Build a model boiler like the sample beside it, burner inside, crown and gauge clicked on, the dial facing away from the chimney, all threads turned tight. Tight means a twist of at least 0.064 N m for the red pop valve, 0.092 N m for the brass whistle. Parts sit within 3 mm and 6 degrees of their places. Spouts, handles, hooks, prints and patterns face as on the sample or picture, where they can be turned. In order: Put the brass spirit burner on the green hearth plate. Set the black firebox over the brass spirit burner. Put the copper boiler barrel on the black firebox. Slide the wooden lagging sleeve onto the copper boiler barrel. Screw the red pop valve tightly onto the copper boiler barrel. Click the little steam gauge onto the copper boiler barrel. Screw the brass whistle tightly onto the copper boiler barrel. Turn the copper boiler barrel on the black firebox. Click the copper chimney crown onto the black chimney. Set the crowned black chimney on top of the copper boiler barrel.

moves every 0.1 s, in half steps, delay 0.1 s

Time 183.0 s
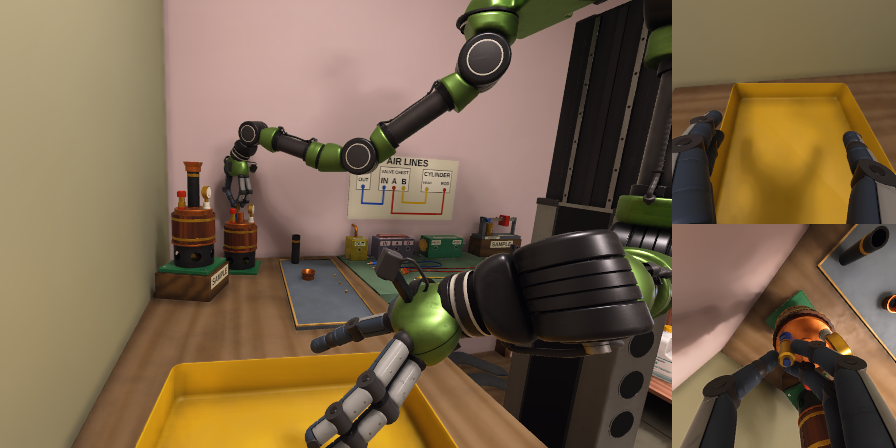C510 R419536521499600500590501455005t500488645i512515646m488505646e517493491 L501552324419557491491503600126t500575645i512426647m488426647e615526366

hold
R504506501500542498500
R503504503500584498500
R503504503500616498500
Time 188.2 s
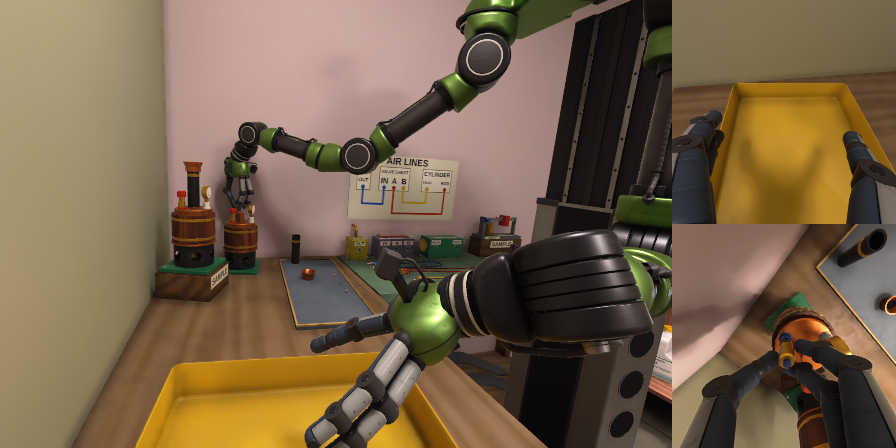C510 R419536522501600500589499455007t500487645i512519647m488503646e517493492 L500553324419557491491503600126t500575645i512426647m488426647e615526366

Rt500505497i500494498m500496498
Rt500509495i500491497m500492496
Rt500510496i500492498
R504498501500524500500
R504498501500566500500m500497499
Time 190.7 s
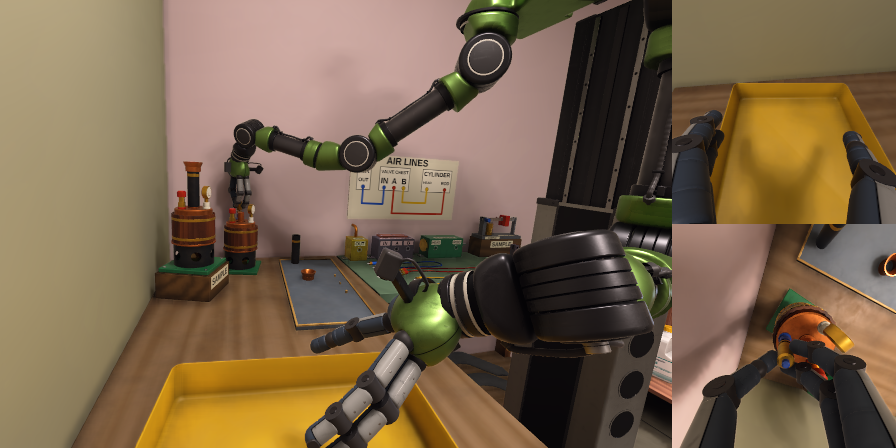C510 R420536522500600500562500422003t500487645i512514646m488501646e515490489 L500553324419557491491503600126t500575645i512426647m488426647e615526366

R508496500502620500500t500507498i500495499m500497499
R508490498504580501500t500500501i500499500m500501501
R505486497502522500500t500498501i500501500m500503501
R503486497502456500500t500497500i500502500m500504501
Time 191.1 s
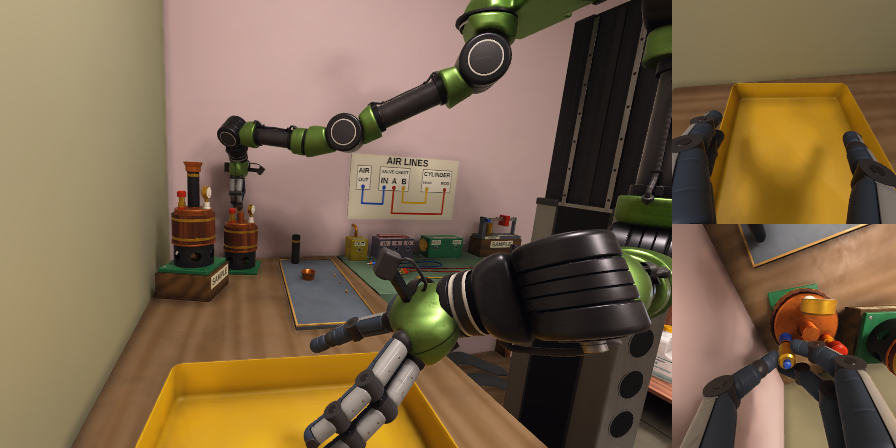C510 R420536523500600500496500400003t500487646i512515646m488500645e505476489 L500553324419558491491503600126t500575645i512426647m488426647e615526366

R502486500500406500500t500496499i500503499m500506500
R504490499500378500500t500493500i500506500m500511501
R502494500500368502500t500505500i500496500m500502501
R502498500502366501500t500504501i500497501m500500502
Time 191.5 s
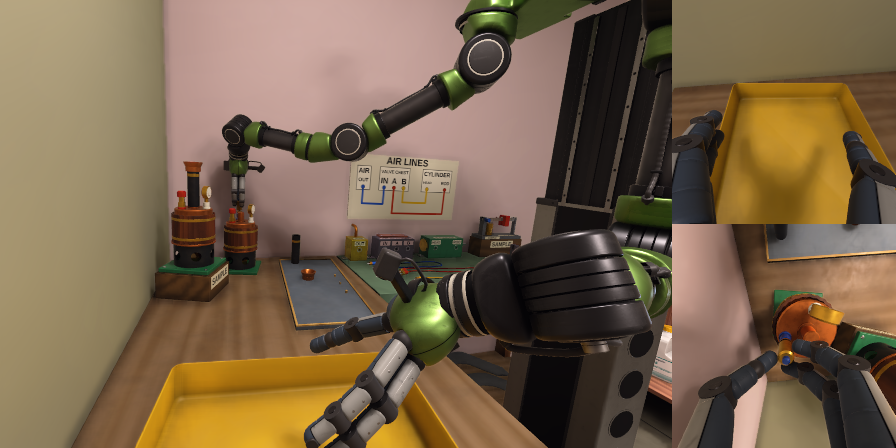C510 R420535522500600499536499407011t500483645i512518646m488504645e511485489 L500552324419558491491503600126t500575645i512426647m488426647e615526366

R502502500502382501500t500505500m500498501
R502508500500422502500t500501500i500495500m500498501
R504514499500478502500t500503499i500498499
R502512501499544502500t500507497i500494498m500498499
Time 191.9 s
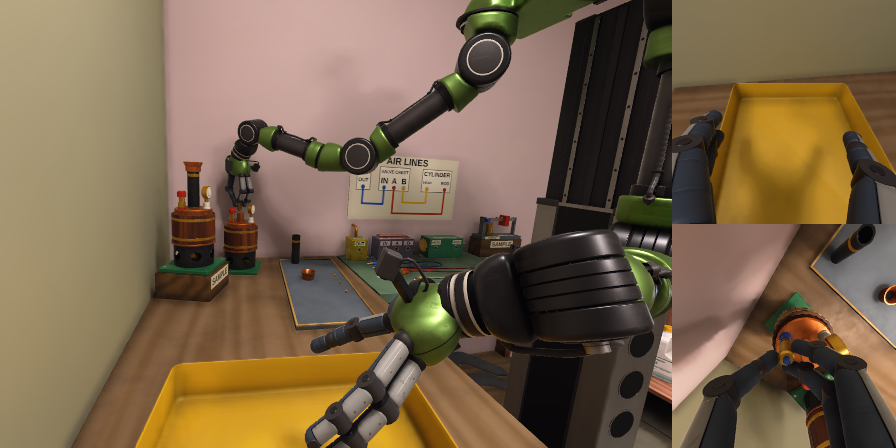C510 R420535522500600501588500452006t500486646i512516647m488504646e518493491 L501552324419557491491503600126t500575645i512426647m488426647e615526366

R503508503498594500500t500512495i500492496m500495497
R503504503500622500500t500513494i500491496m500493496
R505502503500634500500t500512495i500491497m500494497
R507500503502638501500
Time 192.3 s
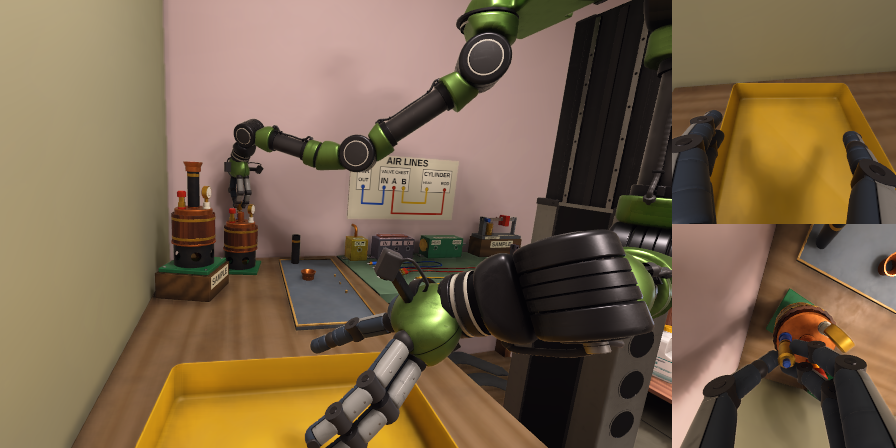C510 R420536522500600499562499422003t500488645i512515646m488502645e515490490 L500553324419557491491503600126t500575645i512426647m488426647e615526366

R508498500502622501500t500506498i500494499m500498499
R508492498504580499500t500501500i500499500m500501500
R505488497502524500500t500498500i500501500m500502500
R503488497502458500500t500497500i500502500m500503501
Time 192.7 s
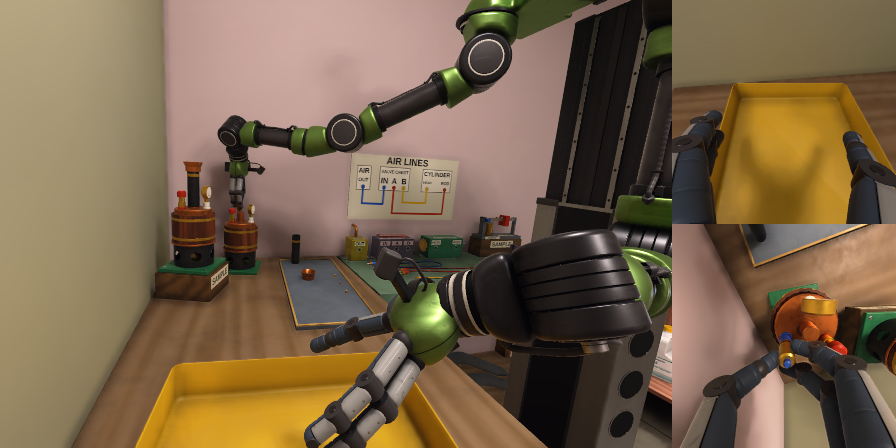C510 R420536523499600500499500400003t500488645i512515646m488501645e505476489 L500553324419558491491503600126t500575645i512426647m488426647e615526366

R503488497500408500500t500497499i500504499m500505500
R504490499500378500500t500495500i500506500m500510501
R502494500500368500500t500499500i500496500m500501501
R502498500502366501500t500498501i500497501m500499502
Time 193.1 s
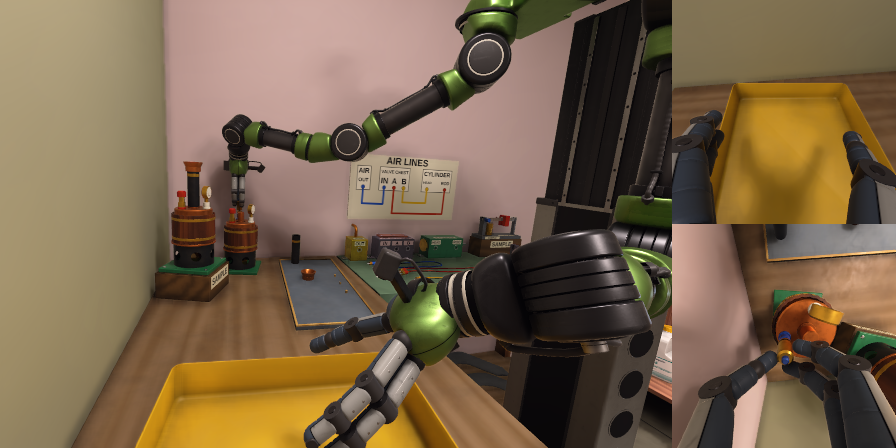C510 R420535522500600499536499407011t500484645i512519646m488506645e511486489 L500553324419558491491503600126t500575645i512426647m488426647e615526366

R500502500503382503500m500498501
R502510500503422503500i500495500m500497500
R504514499500462502500t500501500i500499500m500499500
Rt500506498i500495498m500496498
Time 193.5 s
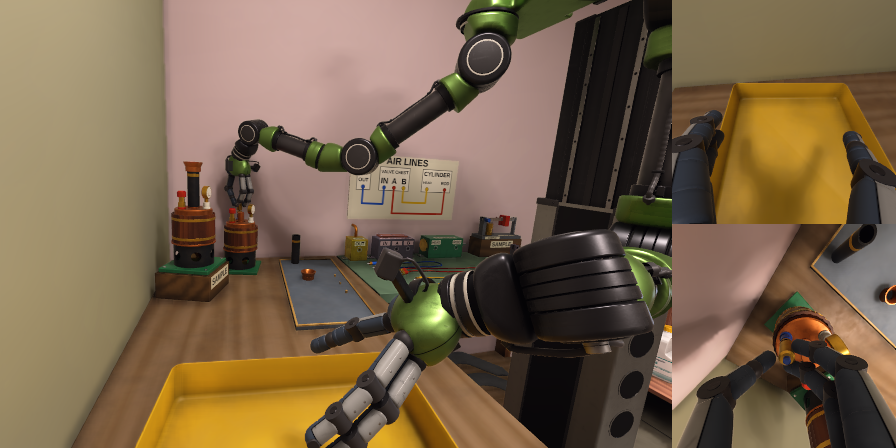C510 R420535522500600501588501453011t500482646i512516647m488505646e518494491 L501552324419557491491503600126t500575645i512426647m488426647e615526366

Rt500510496i500493497m500494497
Rt500511495i500491496m500493496
Ri500492497
Rt500508497i500492497m500495498
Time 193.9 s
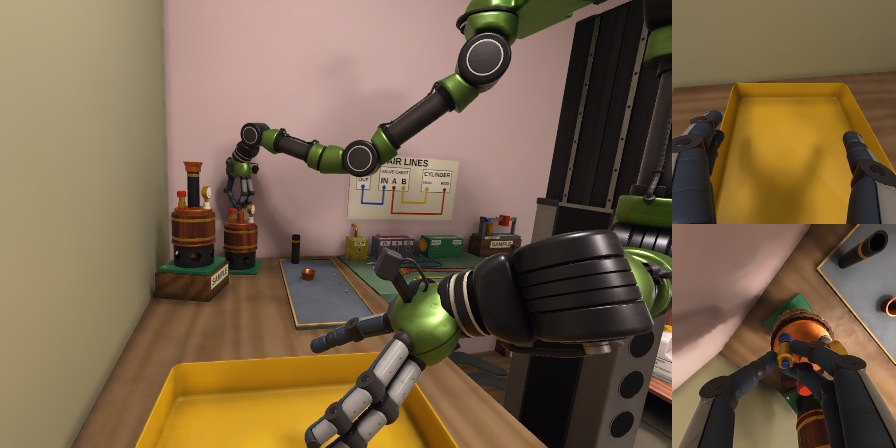C510 R420537522500600500589500455003t500487644i512514646m488501644e519494491 L500553324419558491491503600126t500575645i512426647m488426647e615526366

R502498501500504500500i500491497m500497499
R502498501500536500500
R500498502500578500500
R501498504500612500500
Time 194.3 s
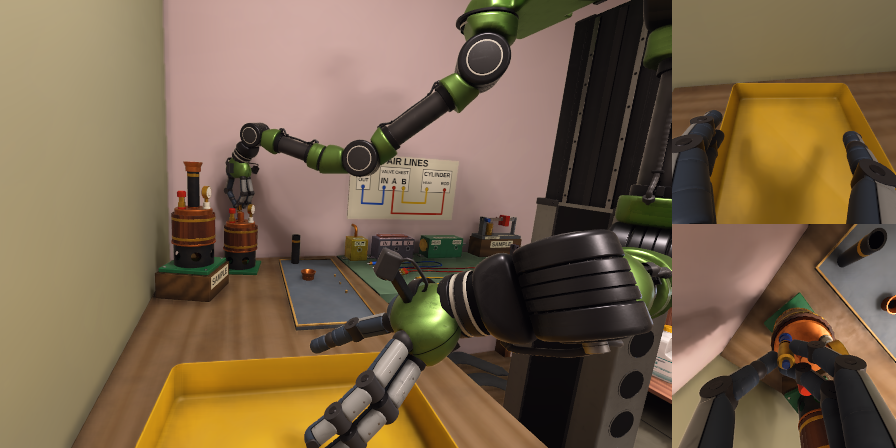C510 R420537522500600500587500451002t500487644i512514646m488500644e518494491 L500553324419557491491503600126t500575645i512426647m488426647e615526366

R501498504500628500500
R503498503502630501500
R505496503502626501500
R507494503502600501500t500504499i500495499m500499500
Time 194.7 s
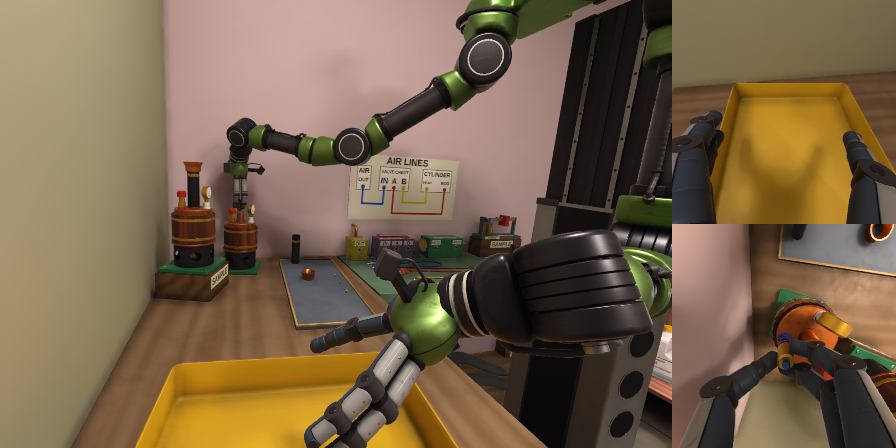C510 R420537523501600499536499407002t500487644i512514646m488500644e511485489 L500553324419558491491503600126t500575645i512426647m488426647e615526366

R509488502502560500500t500501500i500499500m500501500
R508484500500504500500t500498500i500501500m500502500
R506484501500442500500t500497500i500503500m500503500
R504488501500398500500t500496500i500503500m500504500
